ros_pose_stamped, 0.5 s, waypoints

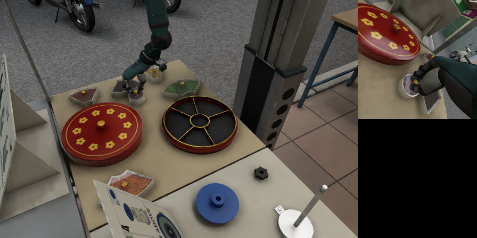R 496 -101 49, 0 0 -100, 97 -26 0, 7, tips 15 34 124, 24 55 126, 6 58 125. Base. Camera 700 705 701, -31 -64 -70, -90 44 1
pose: {position: {x: 0.4961, y: -0.1010, z: 0.0491}, orientation: {x: -0.794, y: -0.609, z: 0.000, w: 0.000}}
gripper: {position: 0.0074}
thumb: {thumb_x: 0.0146, thumb_y: 0.0344, thumb_z: 0.1240}
index: {index_x: 0.0242, index_y: 0.0553, index_z: 0.1257}
middle: {middle_x: 0.0062, middle_y: 0.0583, middle_z: 0.1246}
base: {forward: 0.0000, left: 0.0000, turn_left: 0.000}

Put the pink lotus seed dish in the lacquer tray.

pose: {position: {x: 0.4609, y: -0.0503, z: 0.1007}, orientation: {x: -0.761, y: -0.649, z: 0.000, w: -0.002}}
gripper: {position: 0.0000}
thumb: {thumb_x: 0.0169, thumb_y: 0.0473, thumb_z: 0.1199}
index: {index_x: 0.0223, index_y: 0.0482, index_z: 0.1226}
middle: {middle_x: 0.0061, middle_y: 0.0535, middle_z: 0.1227}
